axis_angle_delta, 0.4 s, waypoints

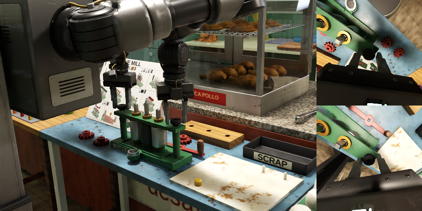R 413 -176 159, 0 0 -100, 74 -68 0, 43. L 420 85 158, 0 0 -100, -35 94 0, 43. Base. Camera -442 -908 557, 69 65 -30, 67 -74 -5

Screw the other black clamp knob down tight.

right position: 0.0 0.1 0.0; rotation: 0.00 0.00 1.00 51.7
left position: 0.0 0.0 0.0; rotation: 0.00 -0.01 1.00 51.5
base: 0.0 0.0 0.0
